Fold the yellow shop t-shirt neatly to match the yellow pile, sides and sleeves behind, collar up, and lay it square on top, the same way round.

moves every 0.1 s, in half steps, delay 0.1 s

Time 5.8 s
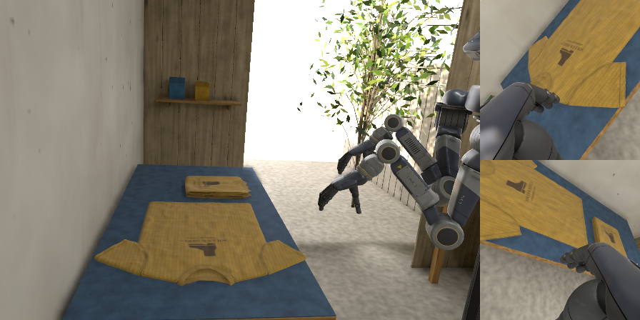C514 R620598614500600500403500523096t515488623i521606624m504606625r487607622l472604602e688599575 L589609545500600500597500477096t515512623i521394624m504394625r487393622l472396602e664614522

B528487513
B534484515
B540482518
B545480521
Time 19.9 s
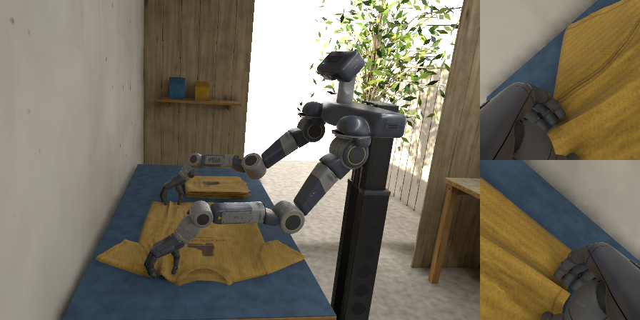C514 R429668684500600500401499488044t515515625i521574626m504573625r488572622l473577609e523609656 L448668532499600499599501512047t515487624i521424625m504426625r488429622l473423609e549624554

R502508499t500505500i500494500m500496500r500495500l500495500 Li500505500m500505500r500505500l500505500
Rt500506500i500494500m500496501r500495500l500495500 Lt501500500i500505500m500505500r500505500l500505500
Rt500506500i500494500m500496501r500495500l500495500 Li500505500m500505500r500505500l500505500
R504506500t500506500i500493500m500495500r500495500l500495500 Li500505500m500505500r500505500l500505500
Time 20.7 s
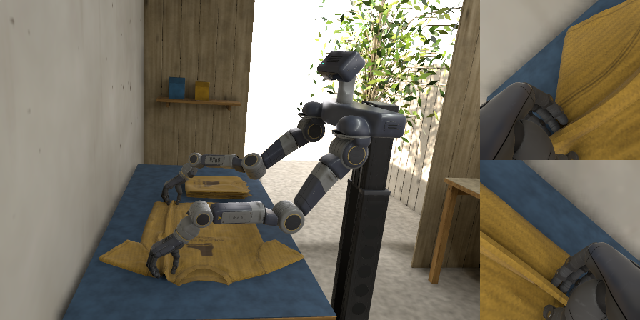C514 R429668684500600500401500488023t515523625i521560626m504561625r488559622l472565609e523609656 L448668532499600499599501512035t515486624i521435625m504438626r488441622l472435609e549624554

Rt500508499i500493499m500495500r500494500l500495500 Li500505500m500506500r500505500l500505500
Ri500494500m500495500r500494500l500495500 Li500505500m500506500r500505500l500505500
Rt499507500i500494500m500495500r500494500l500495500 Li500505500m500506500r500506500l500506500
Rt499507500i500493499m500495500r500494500l500494500 Li500505500m500506500r500506500l500506500
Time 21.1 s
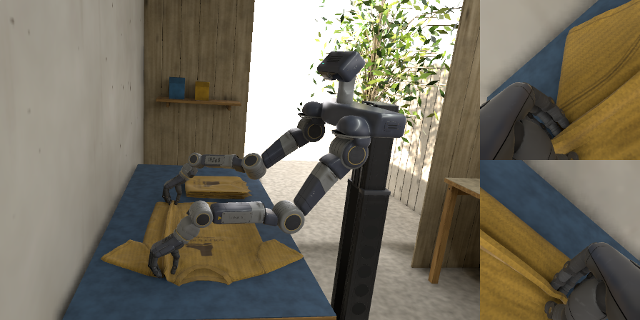C514 R429668684500600500401500488012t516528625i522554626m504555625r488552622l472558609e523609656 L448668532499600499599501512028t515486624i521441625m504445626r488448622l472442609e549624554

Rt499508500i499493498m500495500l500494500 Li500505500m500506500l501506500
Rt500503499m500495500l501494500 Li500505500m500506500l501506500
Rm500494500 L506510501i500505500
Rt501519495i499492497m500496498 Li500505500
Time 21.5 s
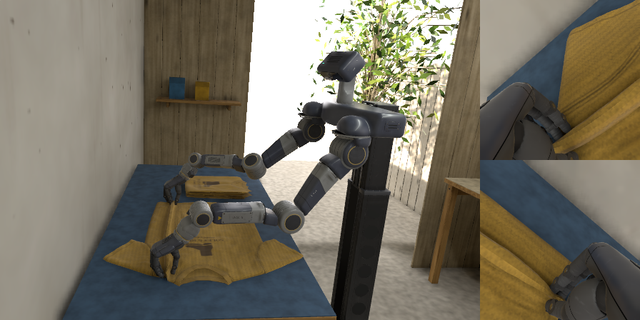C514 R429668684500600500401500488005t515530625i521549625m504550626r488547622l472551610e523609656 L448668532499600499599501512021t515486624i521448625m504452626r488453622l472450610e549624554

R503506501t503533489i498486494m500494496l500499500 L506512501t500495500
Rt504541481i498482491m501493494 Lt501479497i500506497m500504498
Rt504539481i496481490m501490494 Lt503465492i499511494m500507496
Rt503539481 L504510500t504459486i498515492m501508495
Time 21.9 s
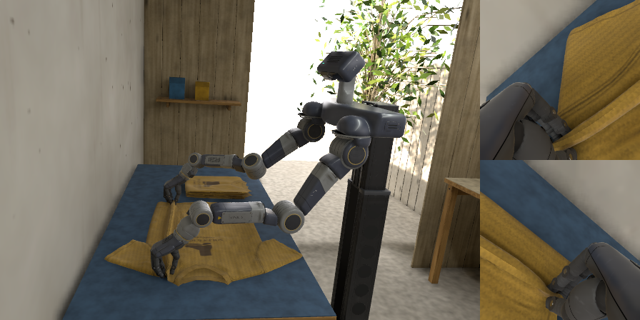C514 R429668684500600500401500488001t516534625i523548625m505551625r488547622l472549610e523609656 L448669532500600499599500512004t515476623i521457623m504456624r488453622l473451609e549624554

R502506499 Lt504466487i498513493
Lt504466487
Li497516491
Lt504466486
hold
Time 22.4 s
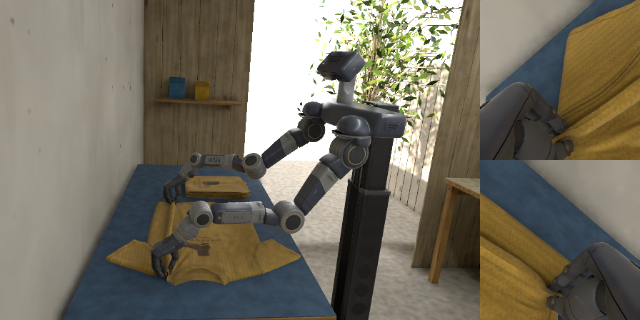C514 R429668684500600500401500488000t516535625i522549625m505551626r488547622l472549610e523609656 L448669532500600499599500512000t515470623i521455624m503456624r488453622l473451609e549624554

Li497517491
hold
L503510501
hold
hold
hold
R502508499
hold
R502506499
hold
hold
L502508499
hold
hold
hold
hold
L503510501
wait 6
R500498500 L504500500
R500488500 L504490500
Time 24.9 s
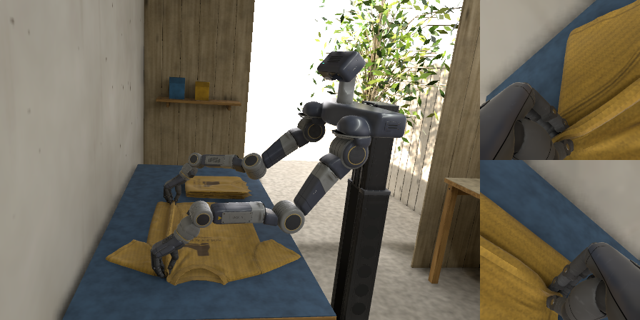C514 R429668684500600500401500488000t516535625i522549625m505551626r488547622l472549610e523609656 L448669532499600499599501512000t515470623i521454624m503455624r488453622l473451609e549624554

R500474500 L503474498502500499500
R503458501 L503458498
R504446502500498500500 L503444498
R503440501 L505438497
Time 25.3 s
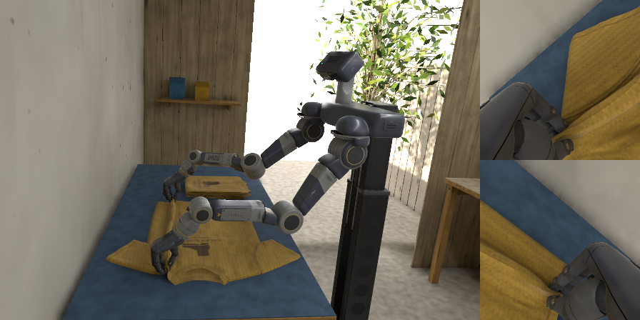C514 R429663684500600500401500488000t516535625i522550625m505551626r488547622l472549610e523609655 L448664532500600500599500512000t515469623i521454624m503455624r488453622l473451609e549624554

R500438500501500502500 L503436498
R500440500 L501438497
R501440502499500503500 L501438497499498503500
R503438501499500506500e491480489 L503438498499498506500
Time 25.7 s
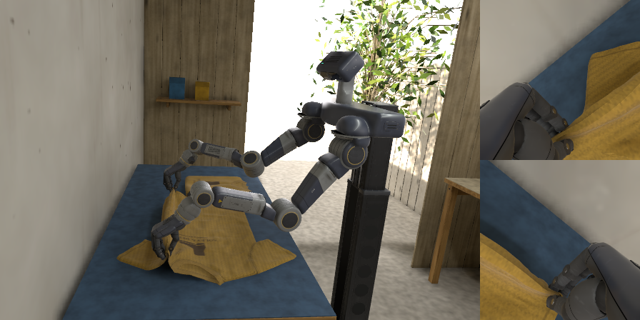C514 R429650684499600500401499487000t516535625i522550625m505551626r488547622l472549610e522605653 L449650532500600500599500512000t515469623i521454624m503455624r488453622l473451609e546621553

R503438498499500506500e491478486 L503438498500500507500
R503438498500500507500e491480489 L504436495500502507500
R503440498498500508500 L504438495500500507500
R503438498498500508500 L503438498498500508500
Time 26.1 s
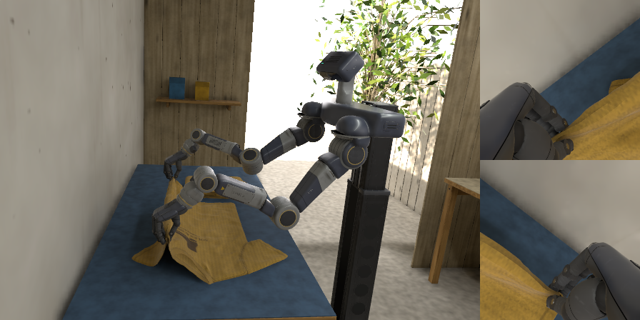C514 R429637684495600500401495487000t516535625i522550625m505551626r488547622l472549610e520602649 L449636531495600500599505513000t515469623i521454624m503455624r488453622l473451609e545619552

R502438499499500510500 L503438498497500511500
R503438498499500513500 L503438498499500513500
R505438497499498513500 L503438498499500513500
R504438495499500513500 L504440495499500513500
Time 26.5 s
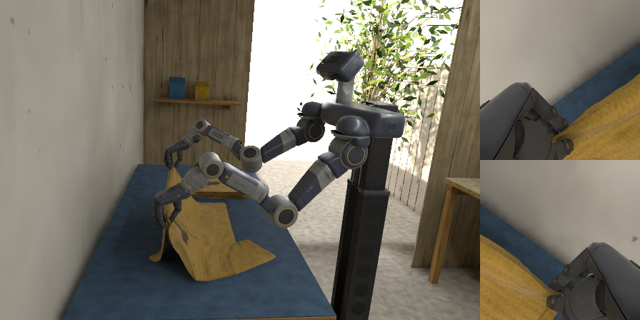C514 R429623683487599498402486488000t516535625i522550626m505551626r488547622l472549610e520599647 L449623530487599498598513513000t515469623i521454624m503455624r488453622l473451609e543618552

R503446498499500513500e497484488 L502446496499500513500
R503454498497500511500 L503454498499500510500
R503466498498500508500 L503466498498500508500
R503476498500500507500 L502476499500500507500
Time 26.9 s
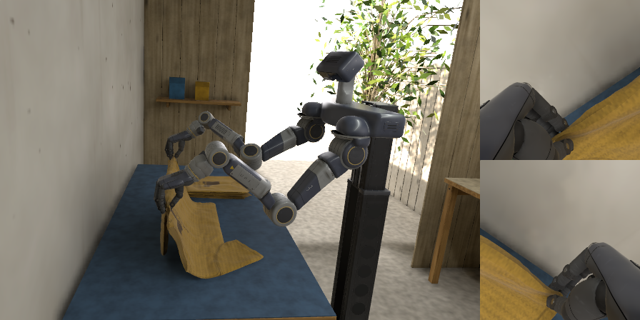C514 R429611682477597497403477488000t516535625i522550626m505551626r488547622l472549610e519596644 L449611529478598497597522513000t515469623i521454624m503455624r488453622l473451609e542616551

R503486501
L503496501
hold
hold
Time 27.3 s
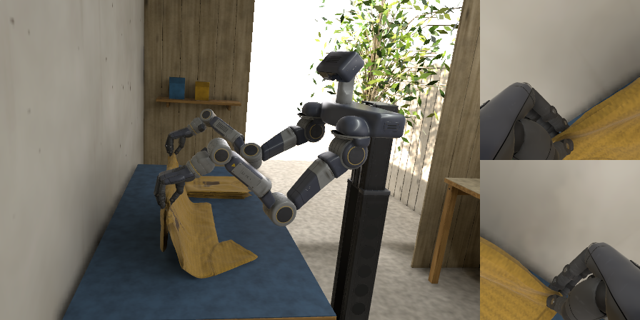C514 R429608682474597497404474488000t516535625i522550626m505551626r488547622l472549610e519595644 L448608529475597497596525513000t515469623i521454624m503455624r488453622l473451609e541616551

hold
hold
hold
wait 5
R502490499 L501490497499500503500
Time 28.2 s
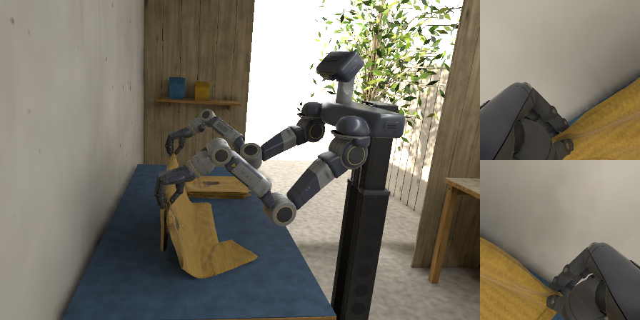C514 R429608682474597497404474488000t516535625i522550626m505551626r488547622l472549610e519595644 L448608529475597497596525513000t515469623i521454624m503455624r488453622l473451609e541616551

R500480496499500503500 L500480493498500504500
R499470491500500507500 L498468489499500506500
R497462488498500508500 L495458489498500508500
R493452485499500510500 L493450485497500511500
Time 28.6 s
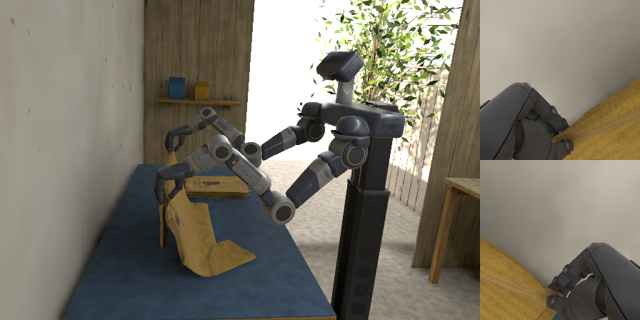C514 R428603681471596497405471488000t516536625i522550626m505551626r488547622l472549610e519594643 L447603528472596496595528512000t515469623i521454624m503455624r488453622l473451609e540614550

R491444482499500513500 L491444482499502513500
R490442480497500511500e495474489 L488444481499502513500
R488444481497500511500e495474492 L488444481497500511500
R487444482499500513500e496476493 L488442481497500511500
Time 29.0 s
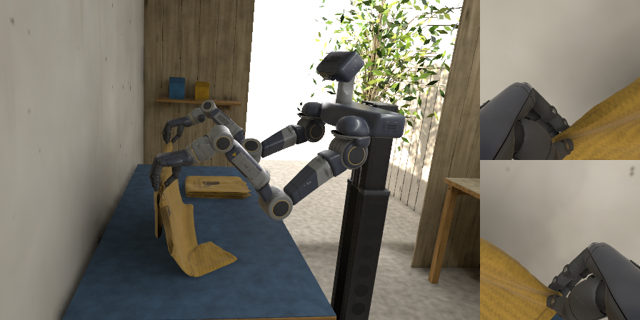C514 R425591676464593495408463488000t516536625i522550626m505552626r488547622l472549610e518590641 L444591524463593495592537511000t515469623i521454624m503455624r488453622l473451609e537609548

R487444482499500513500 L487444482499500513500
R486446481497500511500 L486446481499500513500
R486446481497500511500 L486446481499500513500
R484448482500500512500 L484444482499500513500
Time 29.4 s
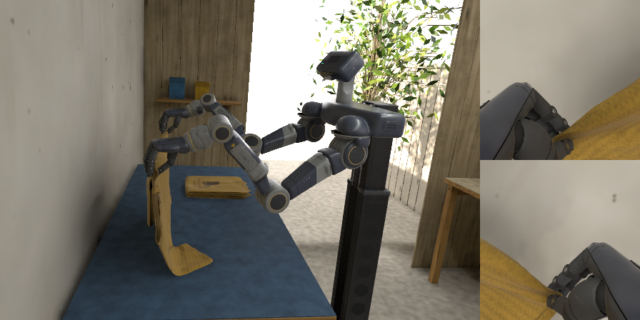C514 R421579672456589494411455489000t516536625i522550626m505552626r488547622l472549610e517585639 L440579519455589494589545511000t515469623i521454624m503455624r488453622l473451609e534603545

R484448482499500513500 L483446480497500511500
R483448480497500511500 L483446480497498511500
R483448480499500513500 L483448480499500513500
R481450481499500513500e494472499 L480448480499500513500
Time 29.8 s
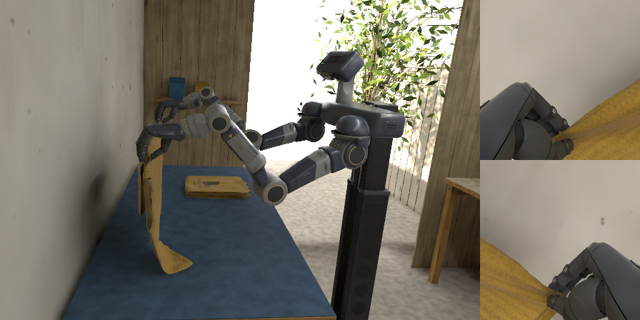C514 R416567667448585493415448489000t516536625i522550626m505552626r488547622l472549610e516580639 L435567514448585493584553510000t515469623i521454624m503455624r488453622l473451609e531595542

R478450481497500511500 L480450480499500513500
R478450481497500511500 L478450481497500511500
R477450482500500512500 L477450479497500511500
R476452480500500512500 L476450480499500513500
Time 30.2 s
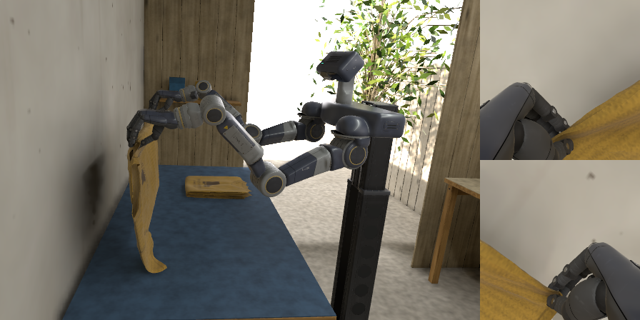C514 R410556662441580492420441490000t516536625i522551626m505552626r488547622l472549610e516575639 L429556509441580492580560509000t515469623i521453624m503455624r488453622l473451609e529587540

R476452480499500513500 L473452479499498513500
R473452479499500513500 L473452479497498511500
R471454480497500511500 L473452479497500511500
R475460483499500510500i496478489 L477458482499500510500
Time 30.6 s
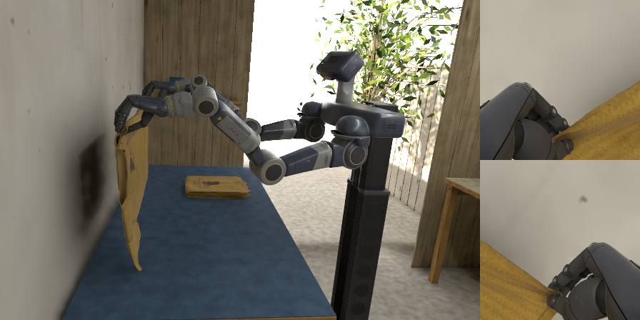C514 R403546657435575492425434490000t516536625i522551626m505552626r488547622l472549610e514569641 L422546504434575491574566509000t515469623i521453624m503455624r488453622l473451609e527576538

R480466487499500510500 L482466486499500510500
R486474490 L486474490
R491482494498500504500 L491482494499500506500
R496488498 L499488498
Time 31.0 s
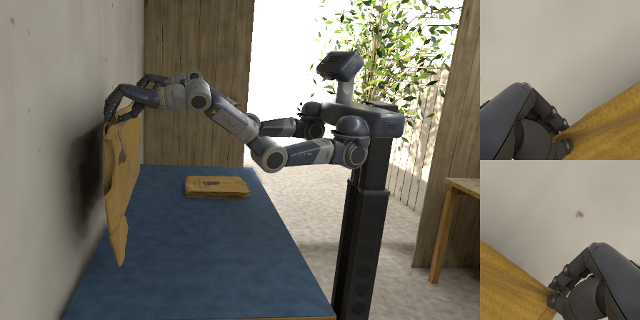C514 R398539654431572491429430491000t516536625i522551626m505552626r488547622l472549610e513564643 L417539501430571491571570508000t515469623i521453624m503455625r488453622l473451609e528566536

hold
L504498502
hold
hold
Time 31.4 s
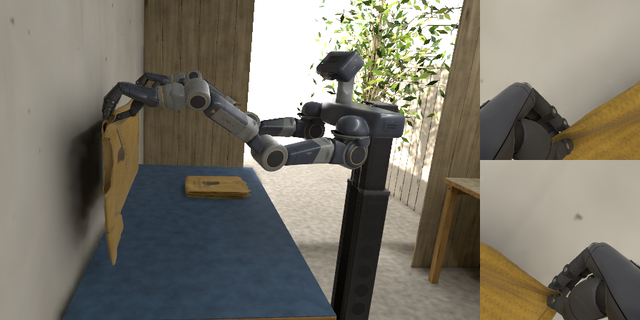C514 R397538653430571491429430491000t516536625i522551626m505552626r488547622l472549610e513563644 L417538501429570491570571508000t515469623i521453624m503455625r488453622l473451609e528565536

hold
R505500504
L507498503
R505498504
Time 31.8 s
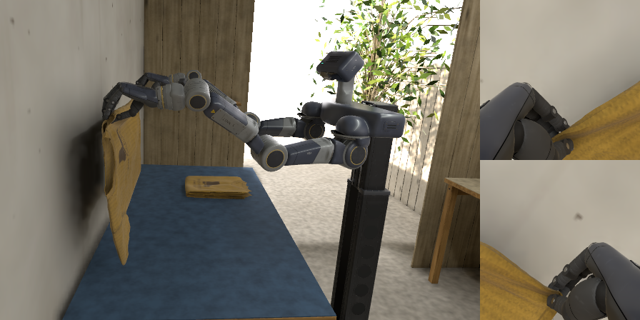C514 R398538654430571491429430491000t516536625i522551626m505552626r488547622l472549610e513563644 L417538501429570491570571508000t515469623i521453624m503455625r488453622l473451609e528565536

hold
hold
hold
hold
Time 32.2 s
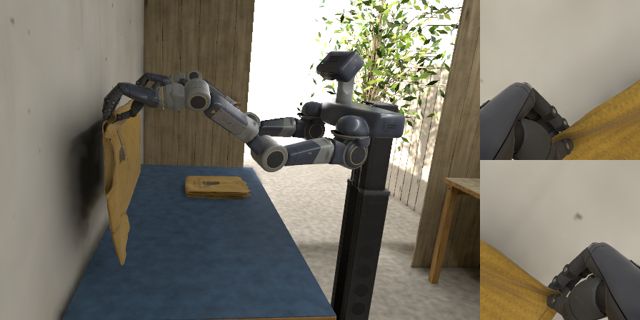C514 R398538654430571491429430491000t516536625i522551626m505552626r488547622l472549610e513563644 L417538501429570491570571508000t515469623i521453624m503455625r488453622l473451609e528565536

hold
hold
hold
hold
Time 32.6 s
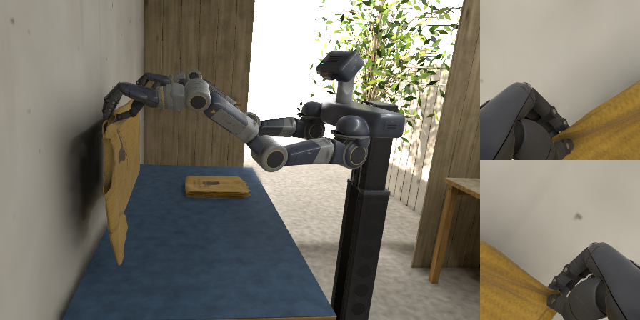C514 R398538654430571491429430491000t516536625i522551626m505552626r488547622l472549610e513563644 L417538501429570491570571508000t515469623i521453624m503455625r488453622l473451609e528565536

hold
hold
hold
hold
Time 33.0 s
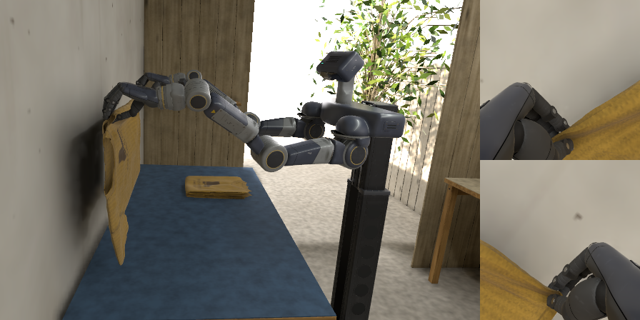C514 R398538654430571491429430491000t516536625i522551626m505552626r488547622l472549610e513563644 L417538501429570491570571508000t515469623i521453624m503455625r488453622l473451609e528565536

hold
R511504503 L510502505
R519510504 L519506504501500497500
R527514505e508516479 L528514506
R535518506502500499500 L535520506501500497500
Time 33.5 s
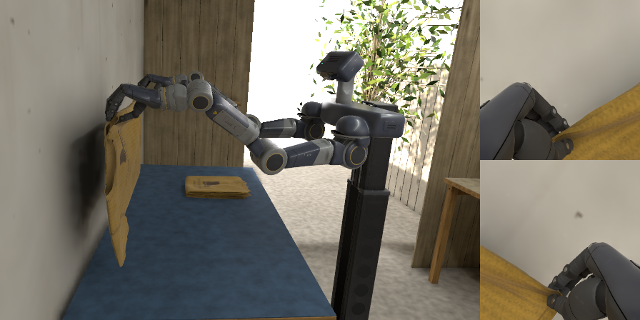C514 R400540654430571491429430491000t516536625i522551626m505552626r488547622l472549610e514565642 L419540501430571491571570509000t515469623i521453624m503455625r488453622l473451609e528568536

R541526505 L540526508501500497500
R545530507501500497500 L546528509501500497500
R548534508500500496500 L549532510501500494500
R548534508500500496500 L548534508501500494500
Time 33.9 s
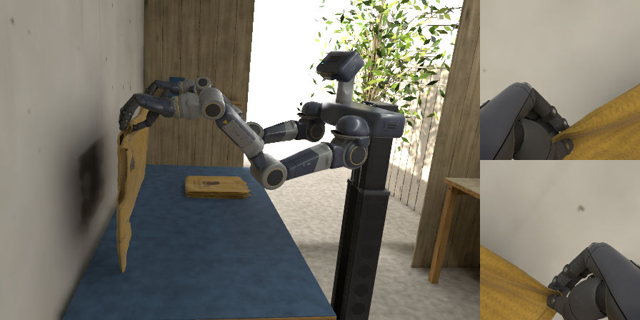C514 R409546655431572491428431491000t516536625i522551626m505552626r488547622l472549610e517572636 L428546502432573491572569509000t515469623i521453624m503455625r488453622l473451609e529580536

R546534509 L546534506500500496500
R546534509502500496500 L545534507500500496500
R545536507501500494500 L545536507501500494500
R545536507500500496500e519526481 L545536507
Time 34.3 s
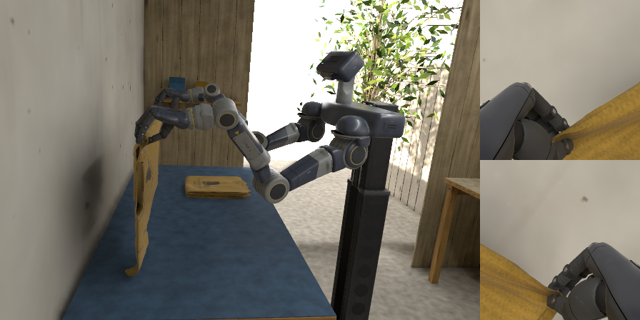C514 R419555656433574492427433490000t516536625i522551626m505552626r488547622l472549610e521580631 L438554504434575491574566509000t515469623i521453624m503455624r488453622l473451609e531591537

R545536507500500496500 L545536507501500497500
R545536507501498494500 L545536507500500496500
R543536508 L545536507
R543538508501500497500 L543536508501502497500
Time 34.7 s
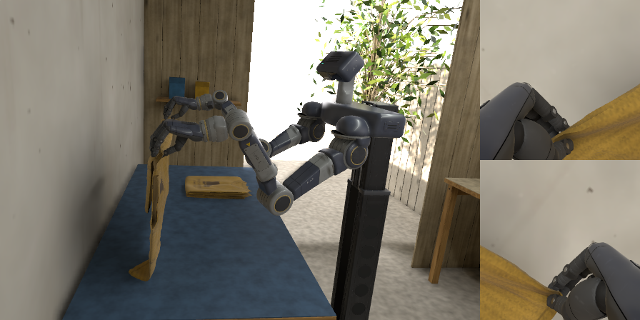C514 R428563657436576492424435490000t516536625i522551626m505552626r488547622l472549610e525587627 L448563505436577491576564510000t515469623i521453624m503455624r488453622l473451609e535601539

R543538508500500496500 L543536508502502496500
R543538508500500496500 L542536507501500494500
R542538507501500497500 L542538507
R542538507501500497500e525528491 L542538507501500497500
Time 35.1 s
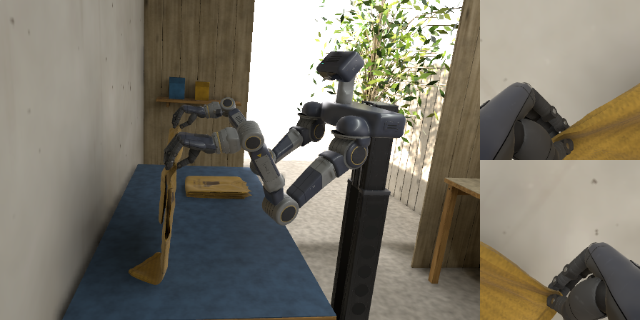C514 R438572659438578492423437490000t516536625i522551626m505552626r488547622l472549610e530595625 L457572506438578492578562510000t515469623i521453624m503455624r488453622l473451609e541610540

R543540508500500496500 L542538507501500497500
R543540508 L542538507500500496500
R540538508501500497500 L542538507
R540538508502500496500 L542538507501500497500
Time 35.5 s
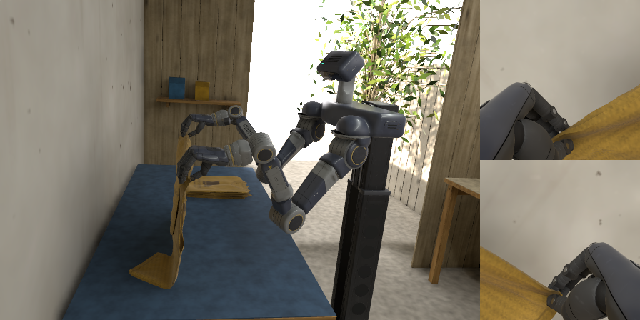C514 R447581660439579492422439490000t516536625i522551626m505552626r488547622l472549610e537603624 L466581507440580492579560510000t515469623i521453624m503455624r488453622l473451609e547618543

R540540508 L542538507
R542540507500500496500e529530498 L542538507500502496500
R542540507e531526500 L540538508
R540540508501500497500e534530502 L540538508501500497500
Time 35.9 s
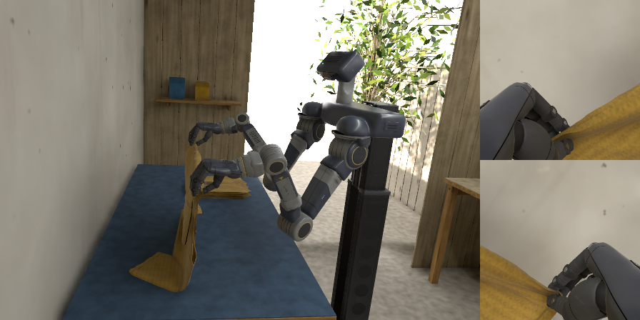C514 R456590661441581493420441490000t516536625i522551626m505552626r488547622l472549610e544611624 L475590508442581492580559510000t515469623i521453624m503455624r488453622l473451609e555626545

R540540508501500497500 L542538507502500496500
R542538507500500496500 L542540507
R542538507 L540540508501500497500
R540540508501498497500 L539540506500500496500
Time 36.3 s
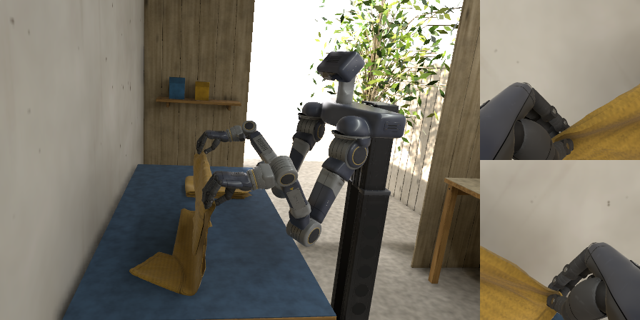C514 R465599662443582493419443490000t516536625i522551626m505552626r488547622l472549610e552618625 L484600510443582493581557511000t515469623i521453624m503455624r488453622l473451609e563632549

R540540508501498497500 L541538505
R540542508500500496500e551530513 L542538507501500497500
R540542508e556528514 L540540508501500497500
R539540506501500497500 L539538506500500496500
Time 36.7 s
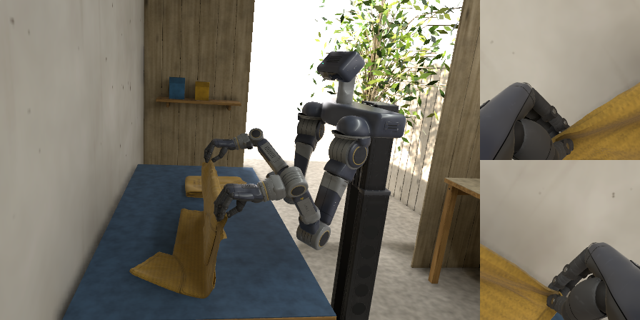C514 R474609663445583493418444489000t516536625i522551626m505552626r488547622l472549610e564626628 L493609511445583493583555511000t515469623i521454624m503455624r488453622l473451609e573637554

R536536505501500497500 L536534505
R529530505501500497500 L529528505
R522522505501500497500 L521522503501500497500
R517514504 L515514502
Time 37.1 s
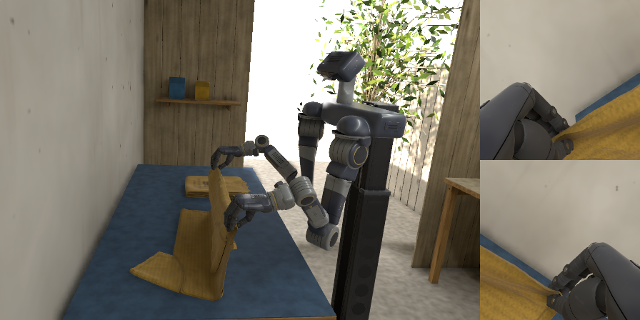C514 R481616664446584493417446489000t516536625i522551626m505552626r488547622l472549610e576632633 L500616512447585493584553511000t515469623i521454624m503455624r488453622l473451609e582640559

R508508502 L508506502
hold
hold
hold
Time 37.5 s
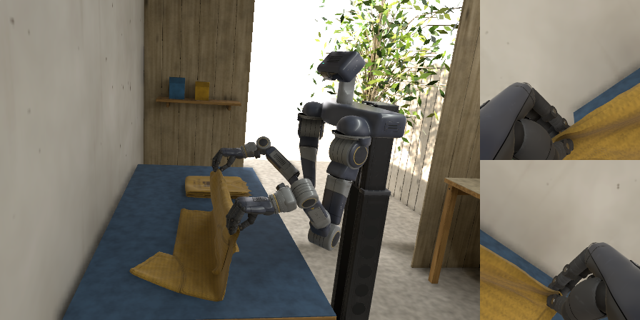C514 R482618664447584494416446489000t516536625i522551626m505552626r488547622l472549610e580633634 L501618512448585493584553511000t515469623i521454624m503455624r488453622l473451609e584640560

hold
hold
hold
L500498500
